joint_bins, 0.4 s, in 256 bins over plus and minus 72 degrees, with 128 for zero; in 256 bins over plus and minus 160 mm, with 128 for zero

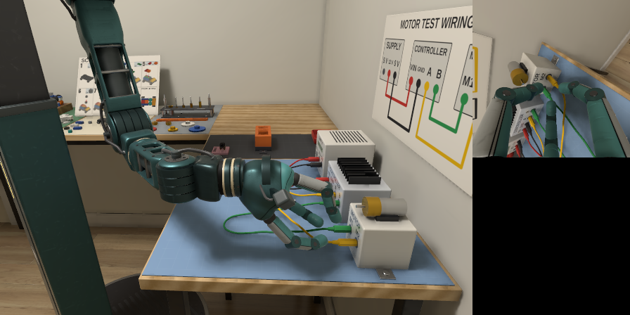R joints 100 20 75 -91 50 -79, 164 -575 69, 57 -56 -61, -32 53 -79, 30, tips 0 -24 152, 20 12 152, -20 12 152. Torso joints 641. Base. Camera -211 -781 364, 63 68 -39, 72 -69 -3

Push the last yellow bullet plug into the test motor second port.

118 104 177 86 116 169 86 128 125 128 130 129 128 125 129 128 128 128 128 128
